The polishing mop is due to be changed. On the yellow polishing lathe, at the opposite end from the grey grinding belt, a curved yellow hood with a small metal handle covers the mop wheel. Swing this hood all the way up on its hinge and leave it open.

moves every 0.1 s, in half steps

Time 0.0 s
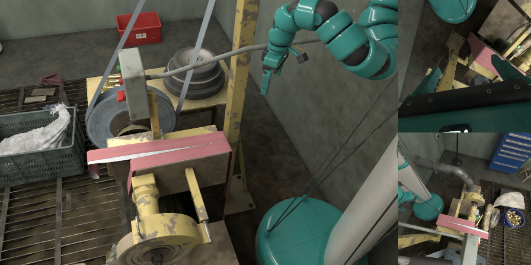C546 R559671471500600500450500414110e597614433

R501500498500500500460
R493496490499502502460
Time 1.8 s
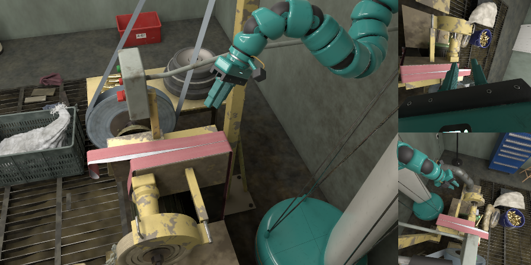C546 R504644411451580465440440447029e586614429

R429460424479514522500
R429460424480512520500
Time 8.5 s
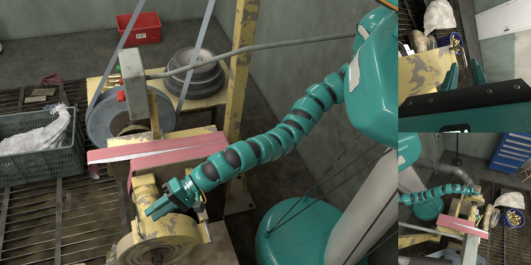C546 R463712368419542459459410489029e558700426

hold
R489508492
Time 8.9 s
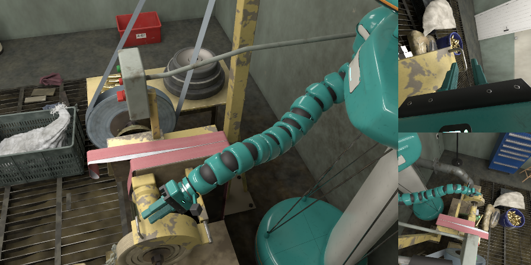C546 R461712367419542459459409489029e555698426

R460524481
R466518482
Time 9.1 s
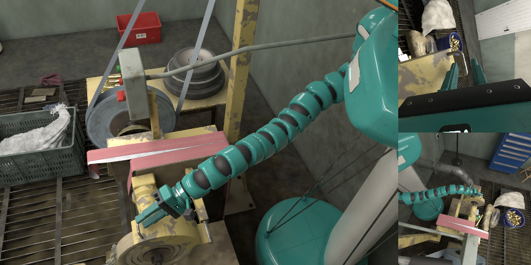C546 R457715364419542459459409489029e551694425

R475512490
R490508497
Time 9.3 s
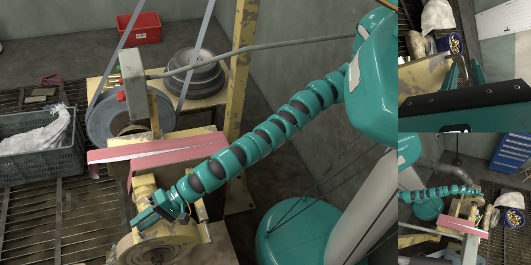C546 R453717363419542460459409489029e548690423

R497498500
hold
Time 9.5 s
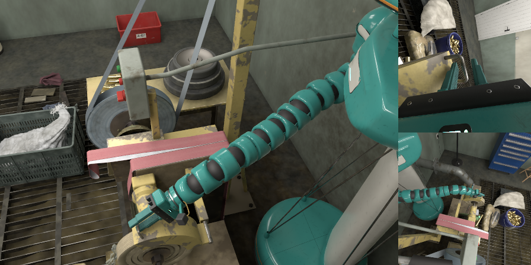C546 R452717362419542459459409489029e548690423

R502500501500500500471
hold
R503500500
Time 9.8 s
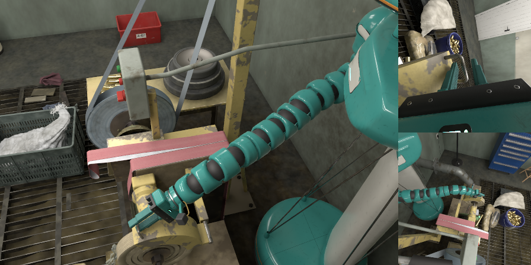C546 R452718362419542459459409489029e548689423

hold
hold
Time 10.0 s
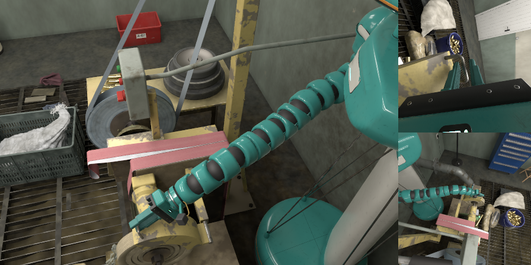C546 R452718362419542459459409489010e548690423

hold
hold
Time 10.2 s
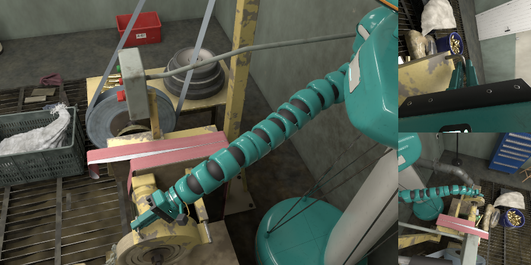C546 R452718362419542459459410488008e548689423

hold
hold
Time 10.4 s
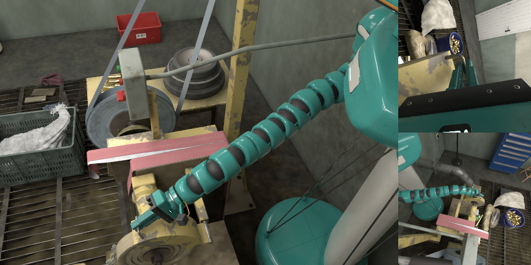C546 R452718362419542459459410488008e548689423

hold
Re506514495
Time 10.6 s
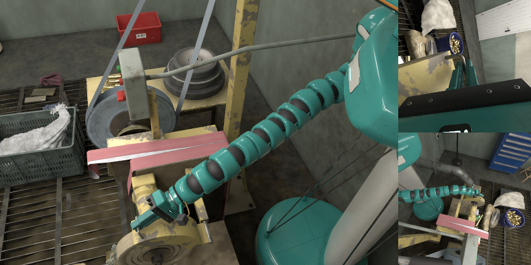C546 R452718362419542459459410488008e548689423

hold
R504496501e506518495
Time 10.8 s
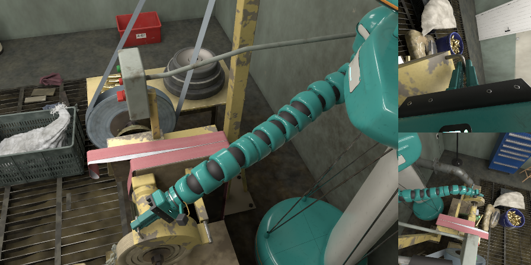C546 R452718362419542459459410488008e548690423

R508490503e510520497
R512482504
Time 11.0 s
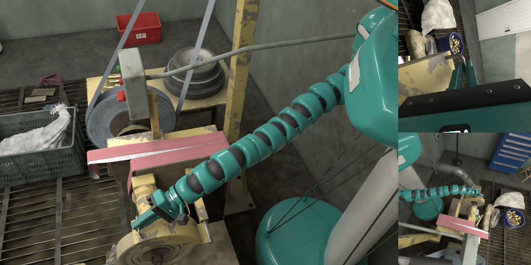C546 R452718362419542459459410488008e549692422

R521472505
R529464508497502500500
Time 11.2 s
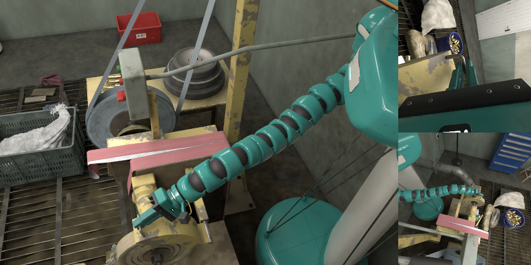C546 R454715363419542460459410488008e551694422

R537458510498502499500
R549450511498502499500
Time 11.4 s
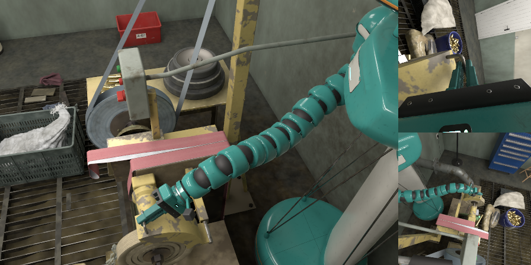C546 R458711364418543461459410488008e554696422

R561444515500504500500
R573442519
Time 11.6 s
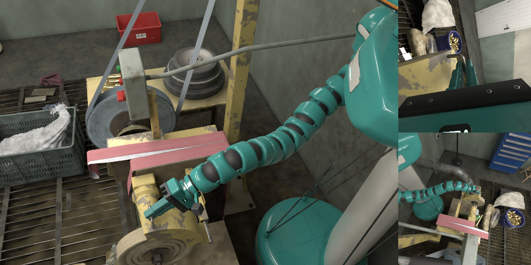C546 R462707365418543462458410488008e559697420

R586444521500504500500
R594448524
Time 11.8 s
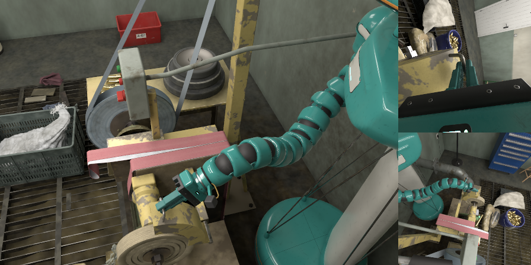C546 R473699368417543464458410488008e567699418

R598456525501504498500
R603464525501506498500
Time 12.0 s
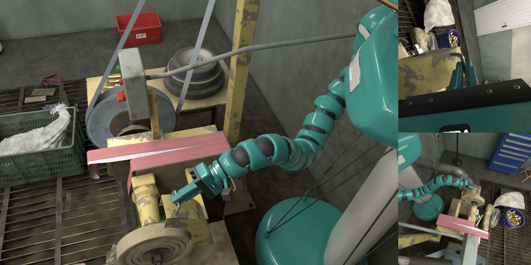C546 R484694371417543465458410488008e575700415

R606474528502506497500
R608484529502504497500
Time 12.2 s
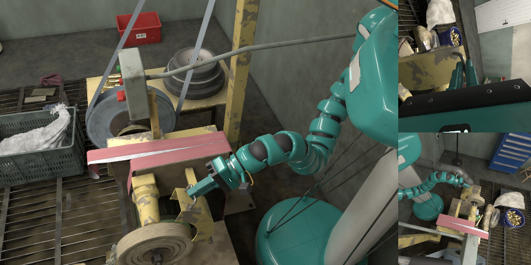C546 R495691374416544468458410488008e585702411

R608494529502504497500
R608502529501506498500
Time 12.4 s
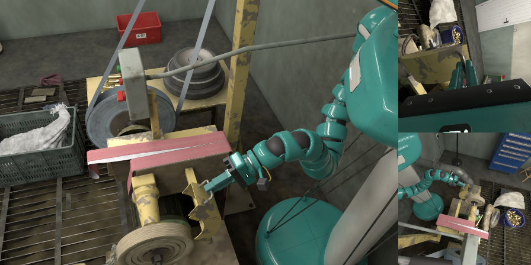C546 R506690377416545469457411488008e595703409

R606512528502506497500
R597518526502506497500
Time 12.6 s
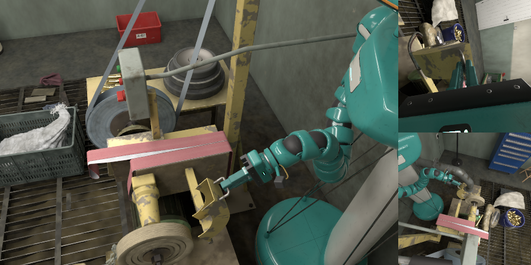C546 R515691380415545471457411488008e605706408

R587524524502504497500
R576524521502504497500e576520498
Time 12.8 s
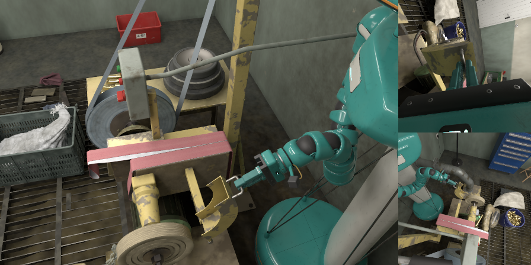C546 R527694383415545473456411488007e613710408

R564526517e571512497
R551522515504502498500e554512500
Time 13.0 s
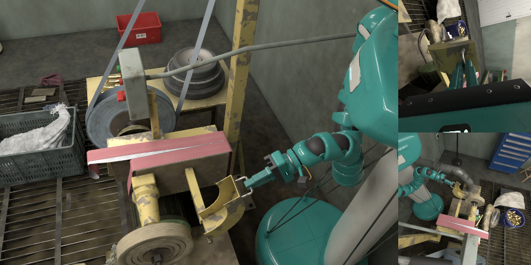C546 R534697385415546474456411489008e621712408

R537516510504502498500e540508499
R524510508e528502498
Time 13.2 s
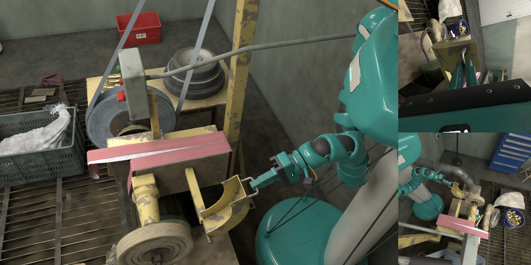C546 R538700386415546475455411488008e626713409

R514504505
hold
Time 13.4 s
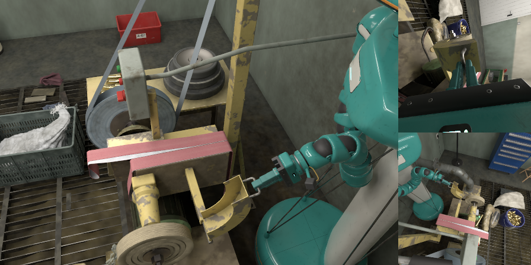C546 R539700386415546475455411488008e627713409

hold
R506500502501502498532
hold
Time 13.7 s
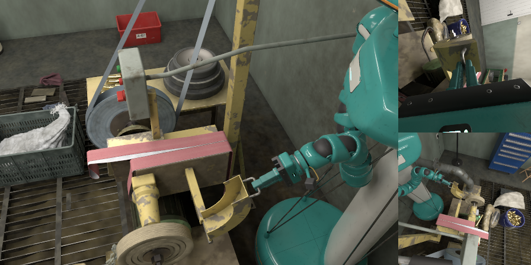C546 R539700386415547475455412488007e627713409

hold
hold
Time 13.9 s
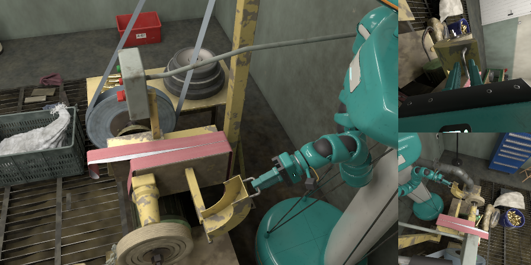C546 R539700386415547475455412488029e627713408

hold
hold
